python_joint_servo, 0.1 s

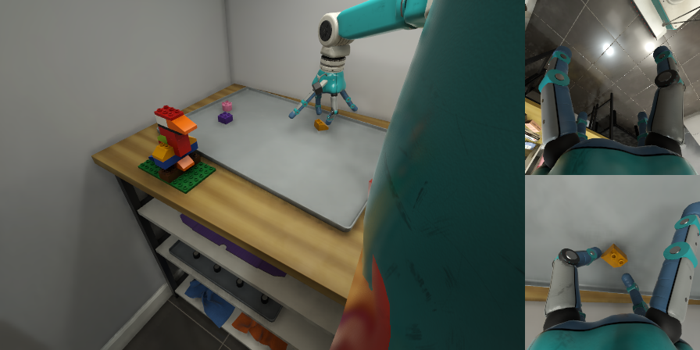R joints 15 65 -19 44 75 -71 12, 323 -720 44, 0 0 -100, 72 -69 0, 46, tips 0 -30 124, 96 0 109, 0 30 123, -94 0 110. L joints -55 49 40 137 -113 93 -88, 99 518 185, 0 0 -100, 0 -100 0, 126, tips 0 73 123, 73 0 123, 0 -73 123, -73 0 123. Torso joints 592. Base. Head -58 40. Camera 121 -72 376, 41 -65 -64, -85 -53 0
right.servo_j([0.263, 1.126, -0.338, 0.770, 1.309, -1.233, 0.215])
right.gripper.move(0.046)
right.move_thumb(0.000, -0.030, 0.124)
right.move_index(0.096, 0.000, 0.109)
right.move_middle(0.000, 0.030, 0.123)
right.move_ring(-0.094, 0.000, 0.110)
left.servo_j([-0.955, 0.862, 0.696, 2.396, -1.978, 1.627, -1.528])
left.gripper.move(0.126)
left.move_thumb(0.000, 0.073, 0.123)
left.move_index(0.073, 0.000, 0.123)
left.move_middle(0.000, -0.073, 0.123)
left.move_ring(-0.073, 0.000, 0.123)
torso.move(0.592)
base.move(0.000, 0.000, 0.000)
head.move(-1.011, 0.697)

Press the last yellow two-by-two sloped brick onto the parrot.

right.servo_j([0.294, 1.085, -0.349, 0.691, 1.292, -1.204, 0.175])
right.move_index(0.097, 0.000, 0.108)
right.move_ring(-0.097, 0.000, 0.107)
